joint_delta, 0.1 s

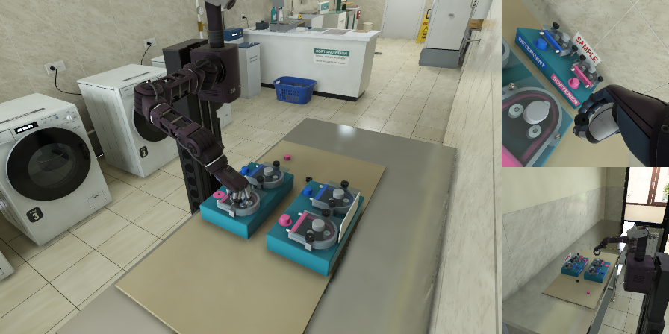R joints 62 97 -77 82 105 -40 -20, 396 -570 143, 0 -4 -100, 100 -4 0, 17, tips 13 24 104, 20 54 105, 5 53 105, -8 35 48, -18 35 43. Torso joints 741. Base. Camera 718 -1154 691, -36 76 -55, 92 40 -5

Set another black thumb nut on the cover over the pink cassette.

R525522472473679432213485t501513496i499492497m500494498r500500500l500500500 B500500500
